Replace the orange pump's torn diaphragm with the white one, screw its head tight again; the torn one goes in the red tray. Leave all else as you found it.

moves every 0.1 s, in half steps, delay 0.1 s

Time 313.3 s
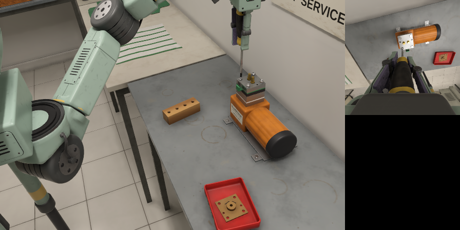C540 R536596432500600500521500402024e455576436

R510498464498404499500e502478485
R514500466498402499500e506478483
R517498473500400500500e510480480
R523498486500404500500e523500486
R529500499500404500500
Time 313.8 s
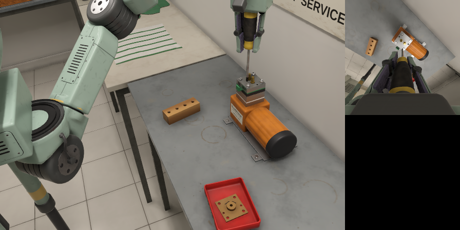C540 R539595424500600500589500455024e456570431

R534502509498402499500
R537500513501404498500
R531502514501402498500e522492479
R522504511501408498500e515492483
R510504506501440498500e504494493
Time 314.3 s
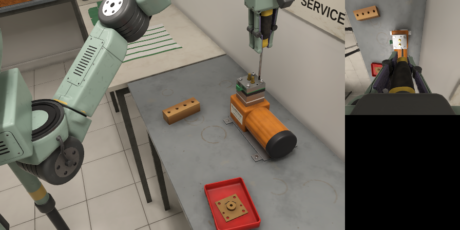C540 R547595426500600499592500540024e464570426

R503500502
R500498500500498500500
R500500500
hold
hold
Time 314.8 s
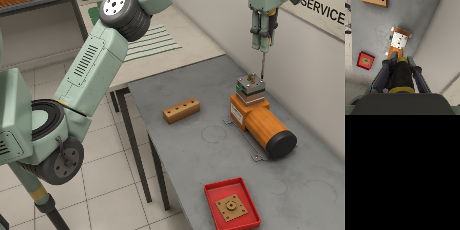C540 R549596426501600500578499563024e465569425

R500508500
R500516500500504500500
R500514500499526502500
R500510500499554502500
R502510501499586502500e505514508
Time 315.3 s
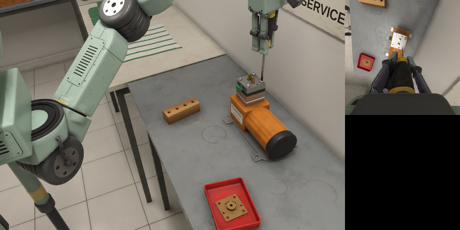C540 R549597426501600500582499557024e465570426

R502508501499608502500e506514506
R502508501500622500500e508518507
R502508501499622502500e506520506
R502508501499624502500e508518507
R500508500499624502500e508516507
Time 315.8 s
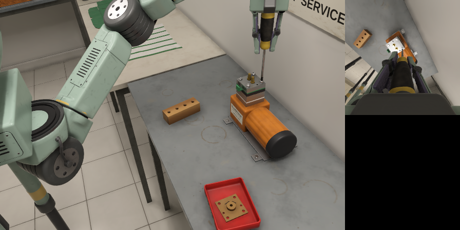C540 R549597426500600500594500466024e467574427

R500508500500626500500e505514508
R500508500499624502500e506516506
R502508501499622502500e507512504
R502508501499626502500e503508502
R500508500499624502500e501504503
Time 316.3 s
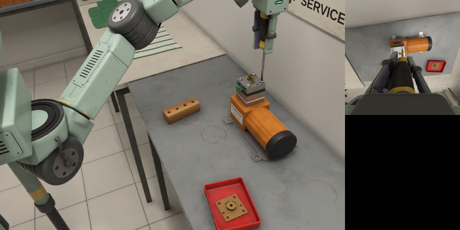C540 R549597426500600500510500401024e468577428

R500508500500624500500e497504505
R500508500499622502500e498504503
R502508501499624502500e502504501
R500508500499626502500e501504503
R500508500499622502500e497506505
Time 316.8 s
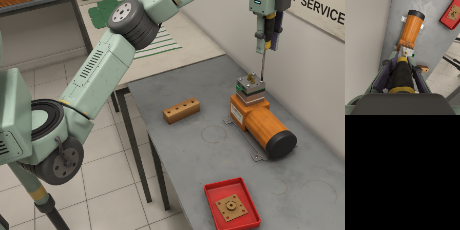C540 R549597426500600501415500447024e468577428

R499508502499626502500e499506506
R499508502499622502500e500506504
R501508503499624502500e498506503
R501506503499614502500e499502502
R502496501
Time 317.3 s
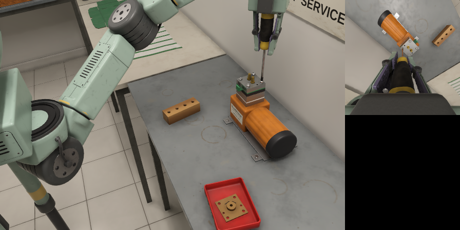C540 R549597426501600501415500553024e468577428

R500488500500500500500e499486490
R500488500500440500500e497480489
R500492500500400500500e494484491
R500498500500384500500e496486495
R500500500500378500500
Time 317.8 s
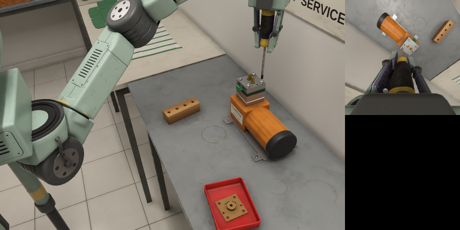C540 R549596426500600500409500542024e468574426

R500498500500376500500e495486492
R500500500500376500500
R500500500500376500500e494486491
R500500500500378500500
R500498500500376500500
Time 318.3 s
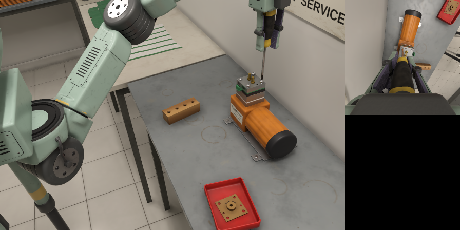C540 R549596426499600500422499437024e467571425

R502498501500376500500
R502500501502376501500
R500500500502380501500
R498500499500380500500
R499498502501376498500e497500505
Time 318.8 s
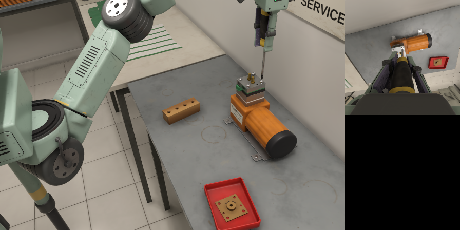C540 R549596426499600500523500403024e466569424

R499500502500378500500
R500500500500378500500
R500500500500378500500e497502501
R500498500500378500500
R499500502500376500500
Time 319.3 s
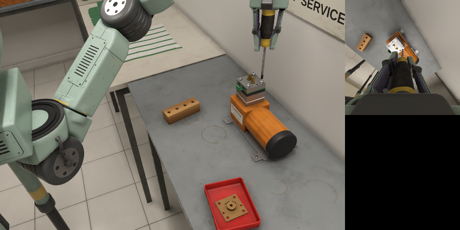C540 R549595426500600500598500478024e466569424

R500502500500382500500e498500503
R498510499500414500500
R500518500500456500500e498516515
R500514500500504500500e502524515
R500508500500546500500
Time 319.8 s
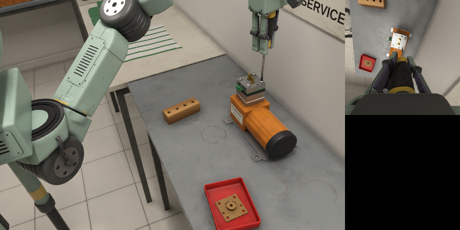C540 R549597426500600499581500559024e465570426

R500508500500584500500
R502508501499612502500e509516505
R502508501499624502500e510516503
R502508501499624502500e510516503
R501508498500624500500e508516507
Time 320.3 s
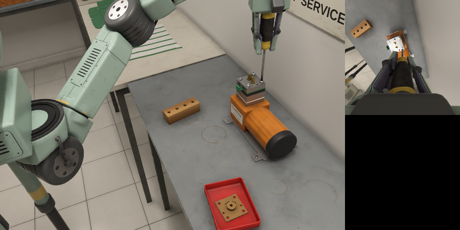C540 R549597426500600499599499488024e467575428

R502508501499626502500e509516505
R502508501499626502500e508512502
R502508501499624502500e504506500
R500508500500626500500e499504502
R500508500500624500500e498502503
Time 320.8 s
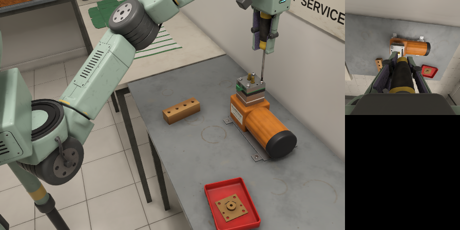C540 R549597426500600500533500405024e469577428

R500508500500626500500e500502504
R500508500499626502500e501502503
R500508500499624502500e502504501
R500508500499624502500e502504501
R500508500499626502500e501504503
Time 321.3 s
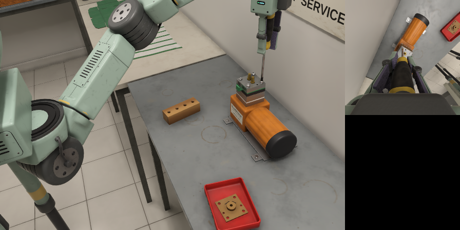C540 R549597426500600500430500429024e468577428

R500508500500626500500e499504506
R500508500500626500500e500504504
R502508501499624502500e501504503
R502508501499624502500e501504503
R500508500499616502500e500506504
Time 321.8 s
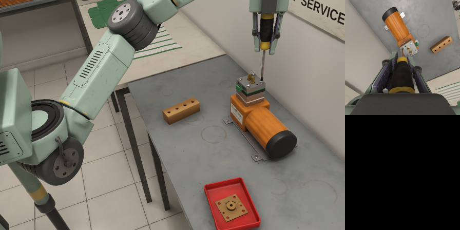C540 R549598426500600501406500533024e468577429

R500508500500576500500e500506504
R502508501499530502500
hold
hold
R500496500500488500500
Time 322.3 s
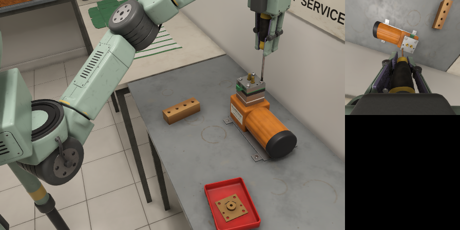C540 R549598426500600500437500578024e468578429

R500488500500470500500e499484490
R500486500500434500500e496478488
R500492500500400500500e496482491
R500498500500382500500e497486493
R500502500500380500500
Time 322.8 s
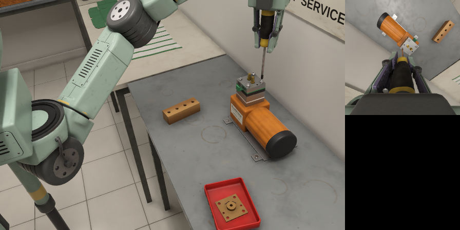C540 R549596426500600500409500541024e468574427

R501500498500376500500e495486492
R501498498500378500500
R500498500500378500500e495484492
R500500500500380500500
R500500500500380500500
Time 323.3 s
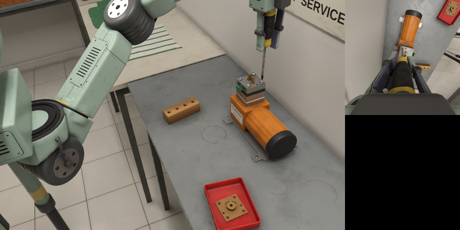C540 R549596426499600500423500436024e467571425

R502500501500376500500
R501498503502378501500
R499498502502376501500
R500500500500376500500
R500500500501376498500
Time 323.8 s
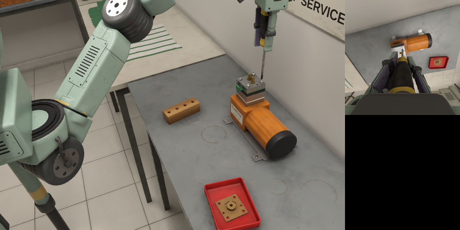C540 R549596426499600500523500403024e466569424

R499500502500380500500e498502503
R499500502500380500500
R500500500500378500500e498504503
R498500499500378500500
R498500499500376500500
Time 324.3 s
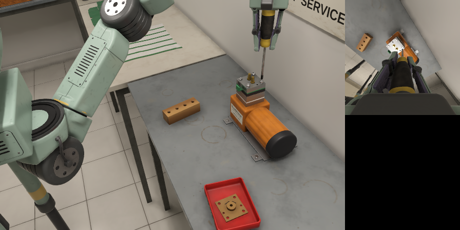C540 R549596427500600499598500478024e466569424

R500500500500382500500e499502502
R500510500500416500500
R500520500500454500500e498516515
R500514500500504500500e502522515
R500508500500546500500
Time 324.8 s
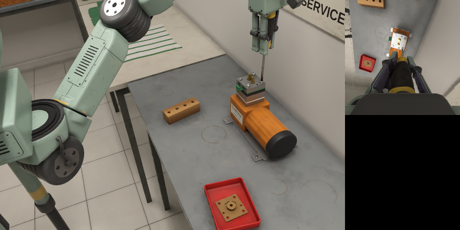C540 R549598426500600500581500559024e465570426

R502508501499584502500
R502508501499610502500e509518505
R502508501499622502500e507516504
R500508500500624500500e508514507
R502508501499624502500e507516504
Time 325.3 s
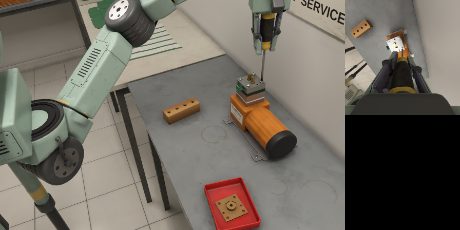C540 R549598426500600500599500488024e467575428

R502508501499626502500e510516503
R502508501499626502500e505514503
R500508500500626500500e504508505
R500508500500624500500e500504504
R500508500499622502500e499502502
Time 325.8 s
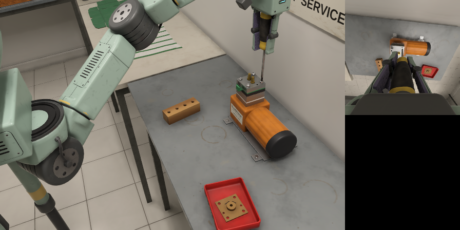C540 R549598426500600500532500405024e468577428

R502508501499622502500e500502500
R500508500499626502500e502502501
R500508500499628502500e501504503
R500508500499626502500e501504503
R500508500499624502500e498504503
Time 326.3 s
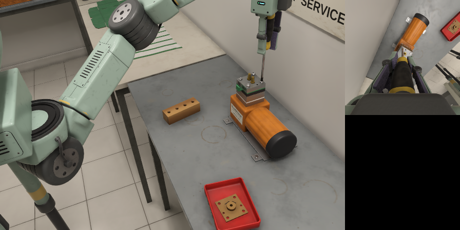C540 R549598426500600500429500430024e468577428

R500508500500626500500e497504505
R500508500499626502500e500506504
R502508501499626502500e501506503
R502508501499624502500e501506503
R499506502499614502500e498504503
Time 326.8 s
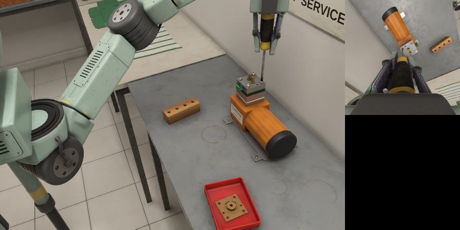C540 R549598426500600501406500533024e468577429

R500496500
R500488500499500502500e499486490
R500486500500440500500e498480487
R500492500501400498500e494484491
R500498500501384498500e494486494
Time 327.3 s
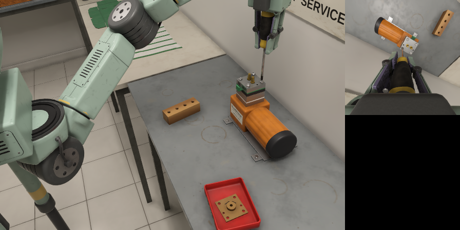C540 R549596426500600500419500559024e468575427

R500500500500376500500
R500500500500376500500e497486493
R500500500500378500500
R500500500500378500500e495484492
R502500501500378500500
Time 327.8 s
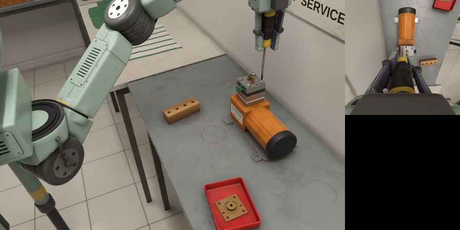C540 R549596426499600500410500456024e467572426

R502498501500378500500
R500500500500378500500
R500500500500376500500
R500498500500378500500
R500498500500378500500
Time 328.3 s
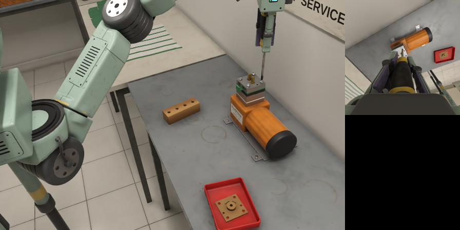C540 R549596426499600500501500400024e466570424

R500500500500380500500
R499500502502380501500e499502502
R499500502502378501500
R500500500500378500500
R498500499501378498500e495500504
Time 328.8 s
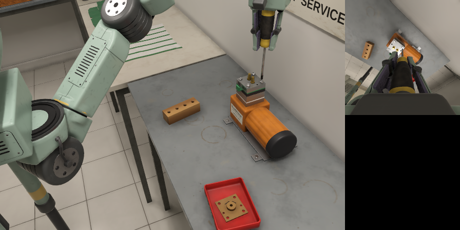C540 R549596426499600499591500458024e466569424

R499498502501376498500
R499500502500384500500
R500500500500428500500
R501500498500474500500
hold
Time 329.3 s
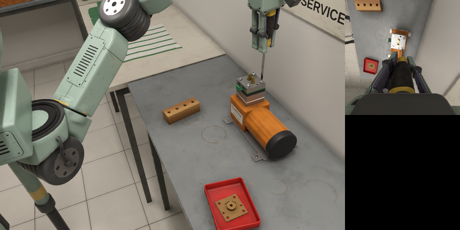C540 R549596427500600500586500551024e465569424

hold
R498510499500488500500e502516513
R498518499500480500500e501526522
R500516500500508500500
R500510500500546500500
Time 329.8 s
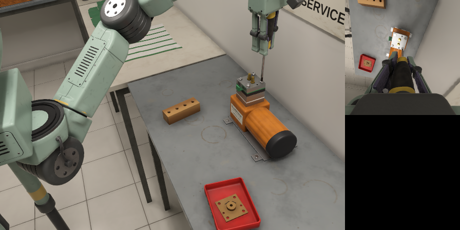C540 R549597426501600500580500560024e465571426

R502508501499584502500
R502508501499608502500e510516503
R502508501499624502500e508514502
R502508501499626502500e507514504
R502508501499626502500e509516505
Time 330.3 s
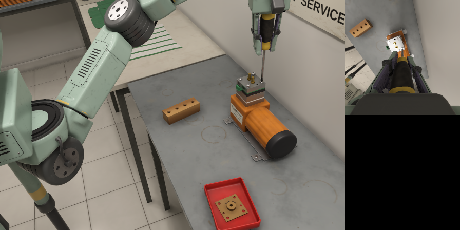C540 R549598426501600500599499489024e467575428

R500508500499622502500e509516505
R500508500499626502500e507514504
R500508500499624502500e503506502
R500508500499622502500e502504501
R500508500499624502500e502502501
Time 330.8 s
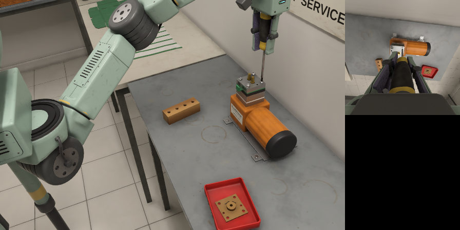C540 R549598426500600500533500406024e468577428

R500508500499626502500e502502501
R500508500501624503500e500502500
R500508500501624503500e502504501
R500508500499624502500e501504503
R500508500499626502500e498504503
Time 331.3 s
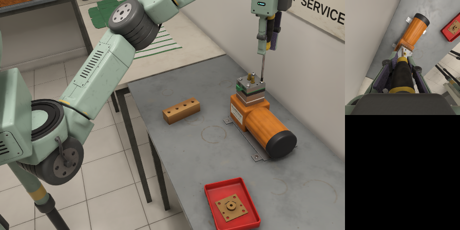C540 R549598426500600501430500429024e468577428

R500508500499624502500e498504503
R500508500499624502500e500506504
R499508502499622502500e500506504
R501508503499624502500e500506504
R501506503499614502500e501504503
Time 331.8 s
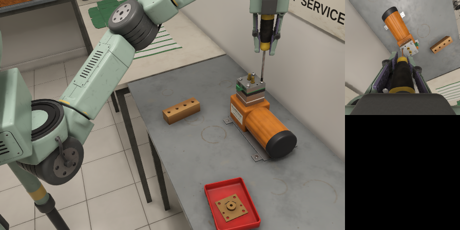C540 R549598426501600501406500533024e468578429

R502496501499562502500
R500488500499500502500e500484488
R500486500500438500500e497478486
R500492500501400498500e494482491
R500498500501382498500e496486495
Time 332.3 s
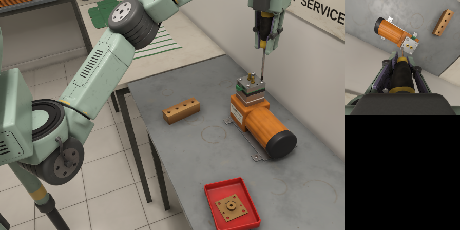C540 R549596426500600500420500560024e468575427

R500500500500376500500
R500498500500376500500e497486493
R500500500500378500500
R500500500500378500500e496484491
R500500500500380500500
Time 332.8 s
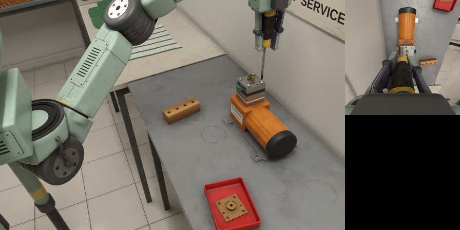C540 R549596426500600501411500454024e467572426

R502498501500380500500e496486491
R502500501500376500500
R500500500500378500500
R500500500500380500500
R500498500500376500500e499502502
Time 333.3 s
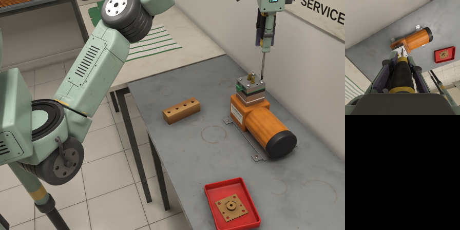C540 R549596426499600500501500400024e466569424

R500500500500378500500
R499500502502376501500
R499500502502378501500e499502502
R500500500501378498500
R500500500501378498500
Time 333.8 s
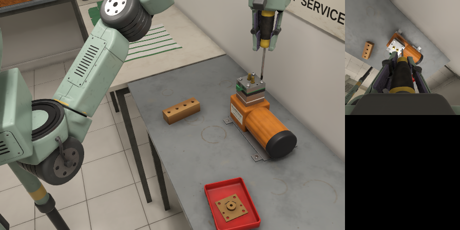C540 R549596426499600499591500457024e466569424

R498498499500376500500e499500502
R498500499500382500500
R500512500500416500500e500514512
R500518500500456500500e501522517
R500514500500504500500
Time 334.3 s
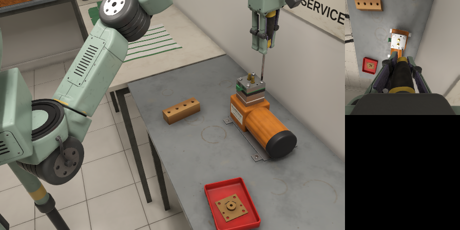C540 R549597426500600500584500555024e465570426

R500510500500546500500
R502508501499584502500
R502508501499610502500e509518505
R502508501499620502500e507516504
R502508501499624502500e507516504
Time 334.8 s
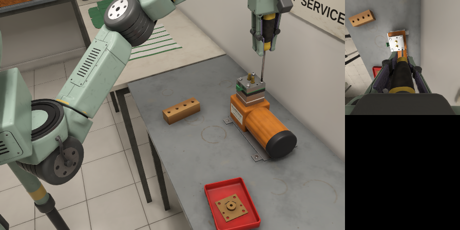C540 R549598426500600500599500510024e466574428

R502508501499626502500e509516505
R500508500499626502500e507516504
R500508500499624502500e505512503
R500508500499626502500e503508502
R500508500499626502500e502504501
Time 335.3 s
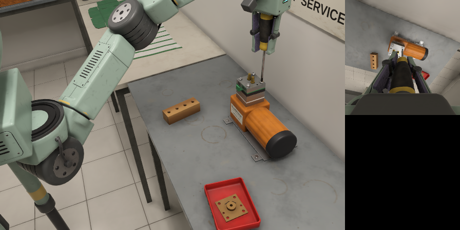C540 R549598426500600500553500415024e468577428

R500508500499626502500e502504501
R500508500499622502500e502504501
R500508500499626502500e501502503
R500508500499626502500e501502503
R500508500499624502500e501504503
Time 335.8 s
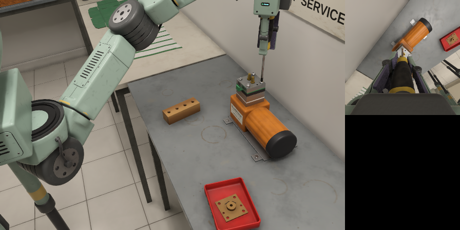C540 R549598426500600500446500416024e468577428

R500508500499626502500e501506503
R500508500499624502500e498504503
R500508500499626502500e498504503
R500508500499626502500e498506503
R500508500499626502500e500506504
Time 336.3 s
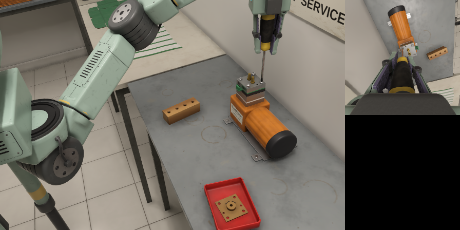C540 R549598426500600501401500511024e468577429

R499508502499616502500e500506504
R499508502499574502500e501506503
R502508501499530502500e502504501
hold
hold
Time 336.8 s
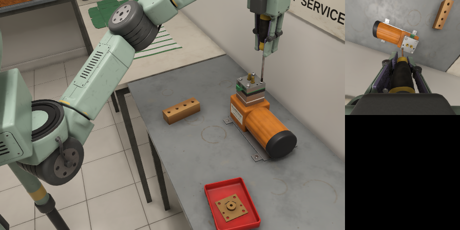C540 R549598426501600501437500577024e468578429

R500496500499488502500
R500488500499470502500e497486489
R500486500500434500500e496480488
R500492500501398498500e495482492
R500498500501382498500e493486496
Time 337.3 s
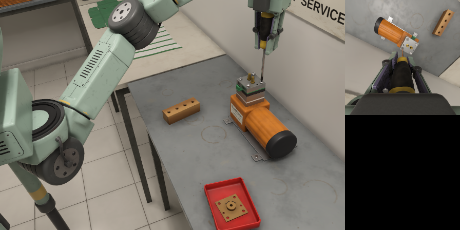C540 R549597426500600500419500559024e468576427

R500500500500380500500
R500500500500380500500e498486492
R500500500500378500500
R500498500500376500500e495484492
R500498500500378500500
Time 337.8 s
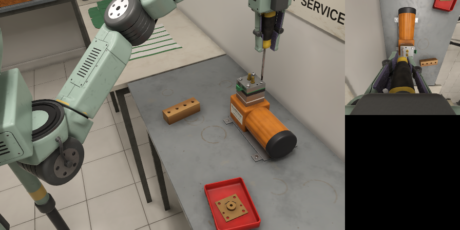C540 R549596426500600501411500455024e467572426

R502500501500378500500e496484491
R502502501500378500500
R500500500500376500500
R500498500501380498500
R499498502500380500500e499502502
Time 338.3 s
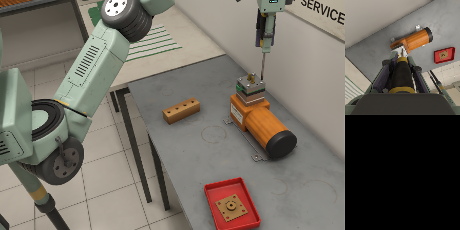C540 R549596426499600500502500400024e466569424

R499500502500378500500
R500502500500378500500e501504503
R500500500500376500500
R500500500500378500500
R500498500500376500500e499500502
